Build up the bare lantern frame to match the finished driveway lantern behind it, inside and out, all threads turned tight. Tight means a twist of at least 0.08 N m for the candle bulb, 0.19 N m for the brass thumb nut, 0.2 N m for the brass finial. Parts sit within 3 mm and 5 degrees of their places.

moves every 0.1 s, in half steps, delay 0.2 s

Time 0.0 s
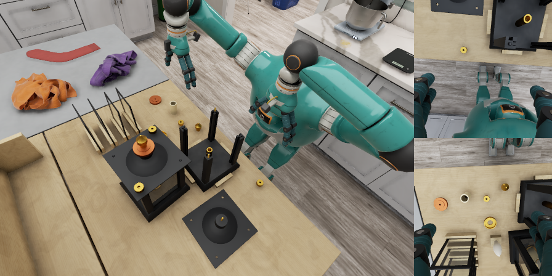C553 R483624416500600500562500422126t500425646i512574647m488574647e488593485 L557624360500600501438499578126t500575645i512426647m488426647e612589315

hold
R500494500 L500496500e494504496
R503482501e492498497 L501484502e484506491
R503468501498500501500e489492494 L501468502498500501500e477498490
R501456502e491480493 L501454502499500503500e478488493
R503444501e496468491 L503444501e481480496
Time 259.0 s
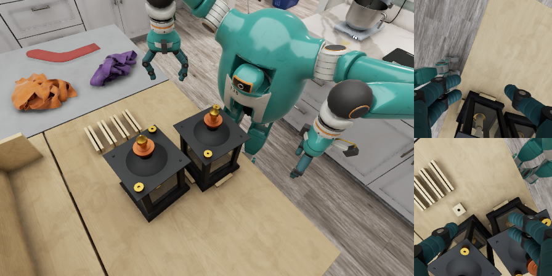C553 R476609394500600500599500514069t500456645i512543646m488543647e456547466 L570623326499600500447500415059t500538645i512462647m488463647e642577343

hold
hold
hold
hold
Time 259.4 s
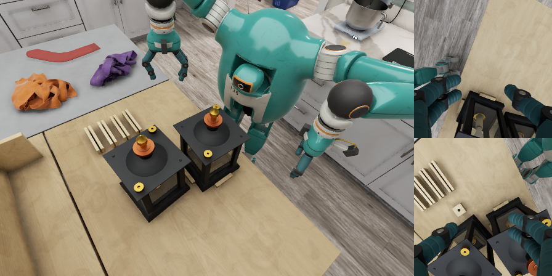C553 R476610394500600500599500514069t500456645i512543646m488543647e456547466 L570623326499600500447500415059t500538645i512462647m488463647e642577343

hold
hold
hold
hold
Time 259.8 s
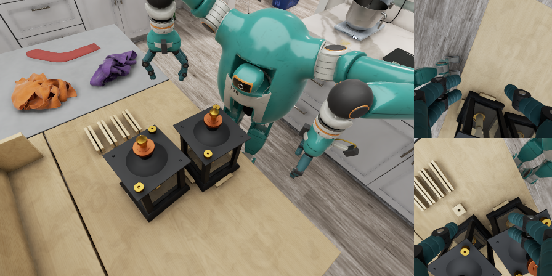C553 R476610394500600500599500514069t500456645i512543646m488543647e456547466 L570623326499600500447500415059t500538645i512462647m488463647e642577343

done
